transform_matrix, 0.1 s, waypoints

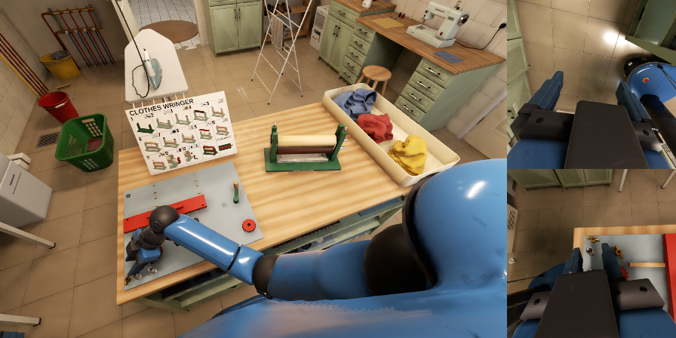R 385 267 924, -12 67 -73, 99 17 0, 36. L 322 669 842, 0 0 -100, 0 -100 0, 94. Base. Head -21 52. Camera 100 -26 1624, 57 -21 -79, -35 -94 0
right matrix: -0.119 0.986 -0.115 0.385 0.720 0.166 0.674 0.267 0.684 -0.003 -0.730 0.924; gripper: 0.036
left matrix: 1.000 0.000 -0.001 0.322 0.000 -1.000 0.000 0.669 -0.001 0.000 -1.000 0.842; gripper: 0.094
base: 0.000 0.000 0.000
head: -0.358 0.915

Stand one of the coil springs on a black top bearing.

right matrix: -0.113 0.988 -0.104 0.381 0.724 0.154 0.672 0.274 0.680 0.001 -0.733 0.914; gripper: 0.032
left matrix: 1.000 0.000 0.000 0.322 0.000 -1.000 0.000 0.670 0.000 0.000 -1.000 0.842
head: -0.360 0.915
